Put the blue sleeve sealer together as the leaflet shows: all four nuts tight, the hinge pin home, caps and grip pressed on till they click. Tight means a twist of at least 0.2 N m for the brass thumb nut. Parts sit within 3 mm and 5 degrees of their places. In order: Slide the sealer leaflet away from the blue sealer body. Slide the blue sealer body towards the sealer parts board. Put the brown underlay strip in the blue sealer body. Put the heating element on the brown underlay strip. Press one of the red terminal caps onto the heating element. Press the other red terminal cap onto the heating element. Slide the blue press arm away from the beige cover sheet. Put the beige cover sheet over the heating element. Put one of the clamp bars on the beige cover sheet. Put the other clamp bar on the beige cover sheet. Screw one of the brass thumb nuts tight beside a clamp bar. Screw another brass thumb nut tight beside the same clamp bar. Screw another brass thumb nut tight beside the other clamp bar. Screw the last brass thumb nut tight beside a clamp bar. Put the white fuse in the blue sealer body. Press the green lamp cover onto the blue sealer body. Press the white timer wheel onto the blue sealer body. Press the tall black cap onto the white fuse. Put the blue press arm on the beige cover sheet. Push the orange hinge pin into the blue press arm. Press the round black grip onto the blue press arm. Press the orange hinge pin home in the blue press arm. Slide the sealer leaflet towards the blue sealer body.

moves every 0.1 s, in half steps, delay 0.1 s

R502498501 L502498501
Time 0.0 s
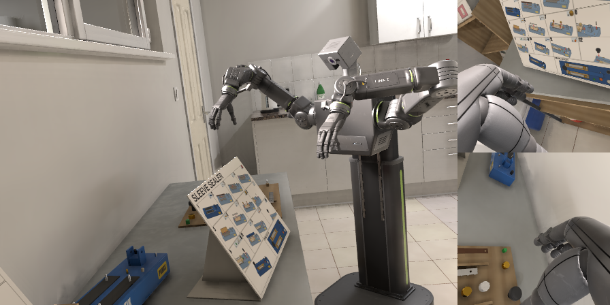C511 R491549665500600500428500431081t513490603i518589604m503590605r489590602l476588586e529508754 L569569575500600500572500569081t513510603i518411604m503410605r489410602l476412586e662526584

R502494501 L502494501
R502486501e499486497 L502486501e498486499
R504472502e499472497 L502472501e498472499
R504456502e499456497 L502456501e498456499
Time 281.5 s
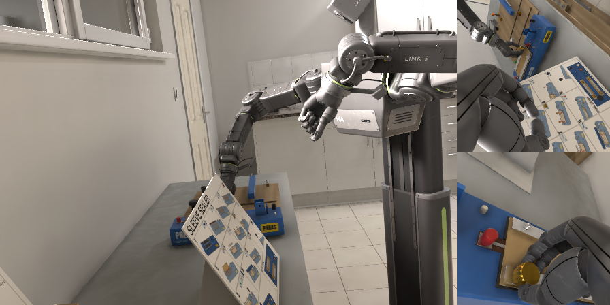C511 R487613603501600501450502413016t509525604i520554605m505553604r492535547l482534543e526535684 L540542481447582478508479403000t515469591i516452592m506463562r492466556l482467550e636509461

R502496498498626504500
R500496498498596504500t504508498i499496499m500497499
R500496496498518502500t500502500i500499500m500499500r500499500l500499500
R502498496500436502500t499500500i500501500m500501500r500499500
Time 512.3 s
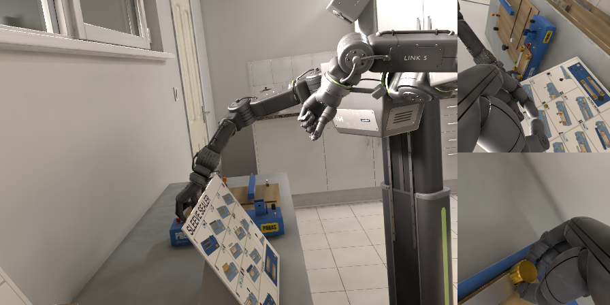C511 R454613588500600500409500459014t511526604i519556605m505549603r491536547l482535543e510538657 L540542481447582478508479403000t515469591i516452592m506463562r492466556l482467550e636509461

R505498491500502500500
R507496489500506500500
R506494485502512500500
R506494485502522500500
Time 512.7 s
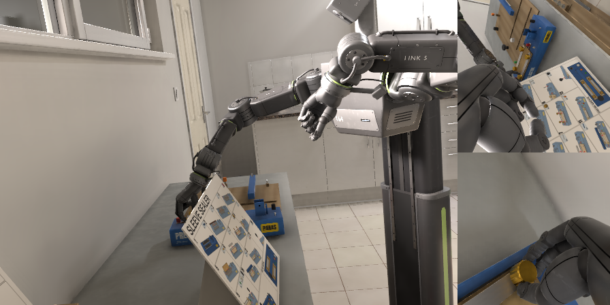C511 R454613588500600500408500461014t511526604i520556605m505550603r492536547l482535543e510538657 L540542481447582478508479403000t515469591i516452592m506463562r492466556l482467550e636509461

R506494485500534500500
R507494487500544500500
R507494489500550500500t512518494m500498500
R505494491500544500500
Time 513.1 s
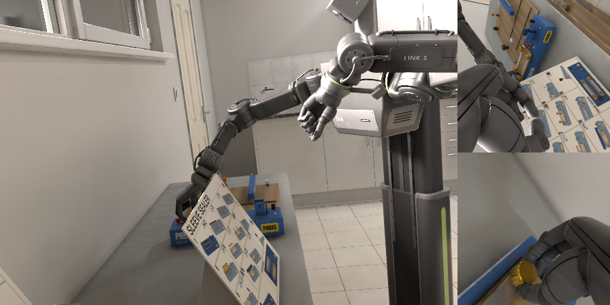C511 R454613587500600500402500480014t508526604i520555605m505551603r492536547l482535543e509540655 L540542481447582478508479403000t515469591i516452592m506463562r492466556l482467550e636509461

R505494491500534500500
R504498498500498500500m500496498
hold
hold
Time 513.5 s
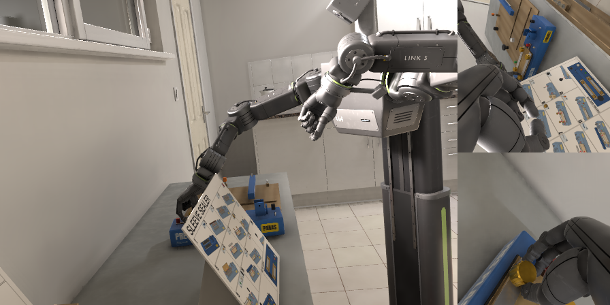C511 R454613587499600500400499493012t508527603i520554605m505550604r492536547l482535543e509541652 L540542481447582478508479403000t515469591i516452592m506463562r492466556l482467550e636509461

hold
Rt513516494i498488496m500498499
R502498500500500500500
hold
hold
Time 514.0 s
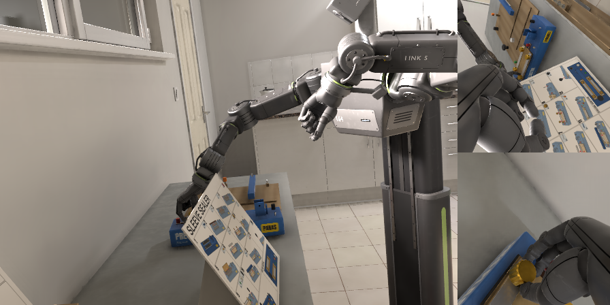C511 R454613587499600500401499489012t508527604i520554605m505550603r492536547l482535543e509541653 L540542481447582478508479403000t515469591i516452592m506463562r492466556l482467550e636509461

hold
Rt511515495
R504498496500494498500t506507498i499494498m500499500
R503496494502484498500t499500500i500501500m500501500
R505496491502472498500t500499500
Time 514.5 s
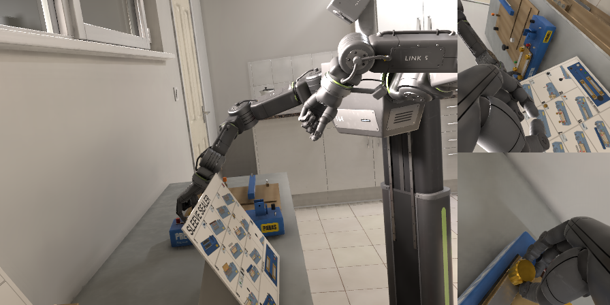C511 R454613587499600500401499488012t509527604i521555605m505550603r492536547l482535543e510541654 L540542481447582478508479403000t515469591i516452592m506463562r492466556l482467550e636509461

R505494487500458498500t501499500i500502500m500502500
R507496489500426496500t502498500i500502500m500502500
R507498493500396496500t502498500i500503500m500503500e495462513
R504496498500388498500t503497500m500502499
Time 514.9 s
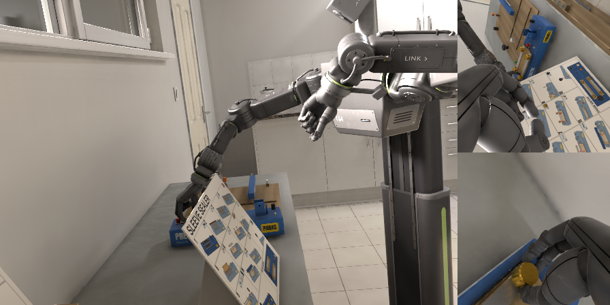C511 R454612586500600500406500465019t507524604i521557605m505554604r492536547l482535543e510540656 L540542481447582478508479403000t515469591i516452592m506463562r492466556l482467550e636509461

R498494502498400500500i500501500
R496494502498410502500t501499500m501499499
R496494500498406500500m501499499e506550479
R498498500498394500500t499500500
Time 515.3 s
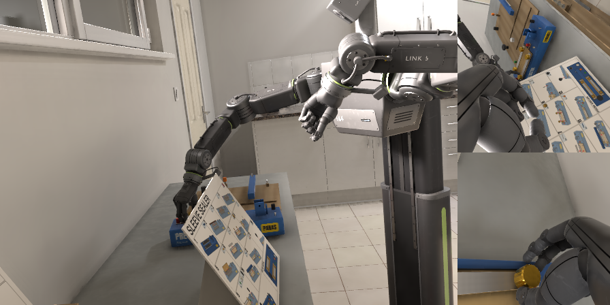C511 R454612586501600502445502417024t510521604i521559605m505557603r492536547l482535543e509535656 L540542480447582478508479403000t515469591i516452592m506463562r492466556l482467550e636509461

R502498502496404498500m500499500
R506498499496438498500
Rt502499500m500501501r500498502l501498502
Rm500502501r500498503
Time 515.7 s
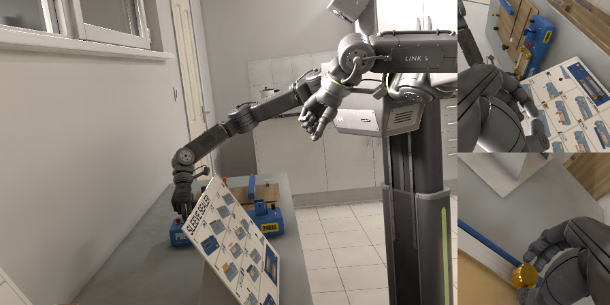C511 R454612586501600500495501400024t509521604i521559605m505556603r492536547l482535543e509544650 L540542480447582478508479403000t515469591i516452592m506463562r492466556l482467550e636509461

hold
Rl500500501
R500500502498500502500t502505500i499495500m500496501r500500506l500500505
R498502504t502510501m500492501
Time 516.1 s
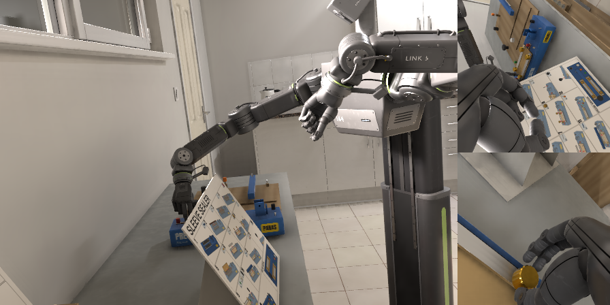C511 R454612586501600501498501400026t511520604i521559605m505557604r492534550l482533545e509544649 L541542481447582478508479403000t515469591i516452592m506463562r492466556l482467550e636509461

Rt501505501i499495500m500497501
R500502504t501497500i500495500m500498500
R502500502500504500500t501507498i500496499m500496498
R502500502500508500500t502520493i499491497m499490496r500500498l500500499
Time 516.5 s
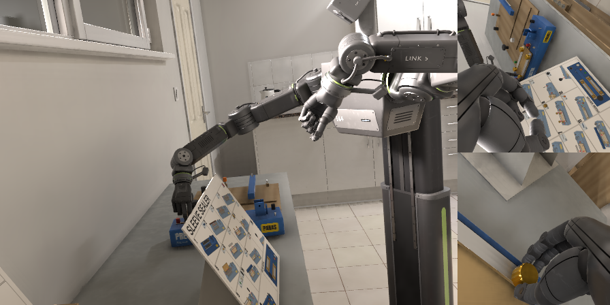C511 R454612586500600500498500400020t512522605i520555606m505554606r492534555l482533550e509544649 L540542480447582478508479403000t515469591i516452592m506463562r492466556l482467550e636509461

R502500504500516500500t504532487i498486494m499485493l500500498
R502500504500526500500r500500497
R504498502500532500500t504527489m500487494l501500498
R504498502500534500500t506530487i497486495m499485493r500500498l501500498
